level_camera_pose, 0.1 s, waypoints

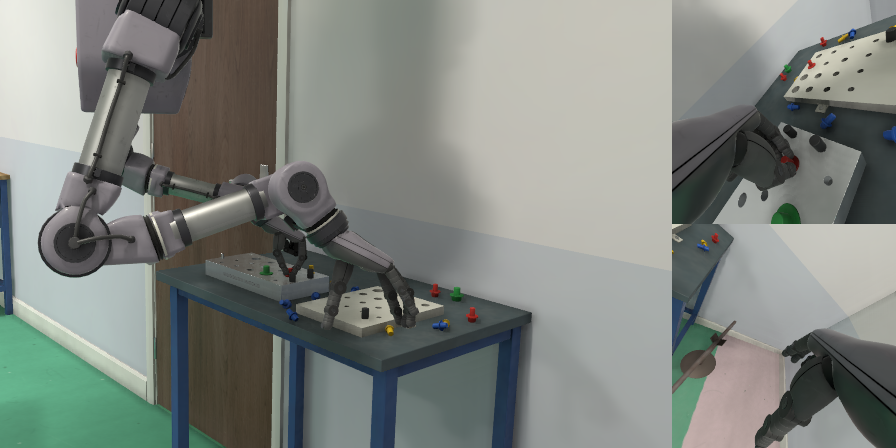R 54 343 1078, 5 98 -18, 96 1 28, 96, tips 15 -12 123, 26 105 124, 5 106 125, -16 106 122, -40 102 103. L -97 449 1794, 5 100 2, -98 5 -21, 2, tips 16 -36 124, 21 -55 125, 5 -51 125, -12 -42 56, -28 -39 51. Base. Camera 500, 1 18 98, 100 -3 0
R514586519505598482596501528096t500500500i500500500m500500500r500500500l500500500 L476612698505600502402505479002t500500500i500500500m500500500r500500500l500500500 B500500500

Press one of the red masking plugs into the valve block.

L476611698505600501402505479000t501482494i499509496m500508496r500499500
